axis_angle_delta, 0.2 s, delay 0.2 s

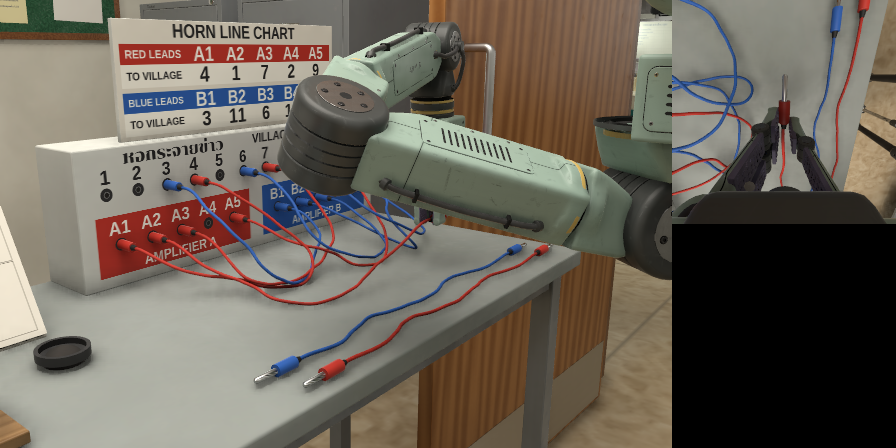R 562 -98 85, 0 -6 -100, -100 1 0, 12. Base. Camera 31 766 324, 62 -74 -25, -77 -64 -1

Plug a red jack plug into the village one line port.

position: 4.3 7.5 3.9; rotation: 0.02 0.01 1.00 18.5; gripper: 0.0
base: 0.0 0.0 0.0
